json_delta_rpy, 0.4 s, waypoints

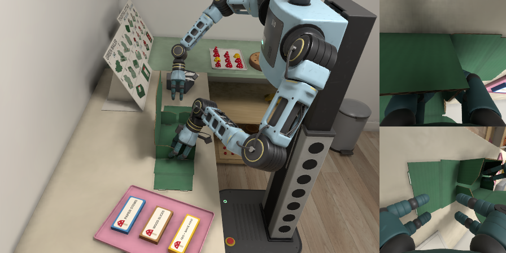R 416 -228 818, 2 65 -76, 0 76 65, 41, tips 19 -29 113, 19 29 113, -19 29 113, -19 -29 113. L 412 104 784, 43 9 -90, -3 100 8, 0, tips 18 5 129, 19 -8 127, -19 -5 130, -19 8 130. Base. Camera 403 960 1558, -3 -80 -60, -100 1 5

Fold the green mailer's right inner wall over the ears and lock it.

{"right": {"position": {"x": -6.1, "y": -31.6, "z": -15.1}, "rotation": {"roll": -0.2, "pitch": -0.2, "yaw": -0.1}, "thumb": {"thumb_x": 0.0, "thumb_y": -0.3, "thumb_z": -0.1}, "index": {"index_x": 0.0, "index_y": 0.4, "index_z": 0.4}, "middle": {"middle_x": 0.0, "middle_y": 0.3, "middle_z": 0.4}, "ring": {"ring_x": 0.0, "ring_y": -0.3, "ring_z": 0.9}}, "left": {"position": {"x": -0.9, "y": 2.1, "z": -6.6}, "rotation": {"roll": 0.4, "pitch": -0.6, "yaw": 0.1}, "thumb": {"thumb_x": 0.7, "thumb_y": -16.5, "thumb_z": -9.6}, "index": {"index_x": 0.0, "index_y": 23.4, "index_z": -13.5}, "middle": {"middle_x": 0.0, "middle_y": 29.5, "middle_z": -20.1}, "ring": {"ring_x": 0.0, "ring_y": -28.9, "ring_z": -19.6}}}
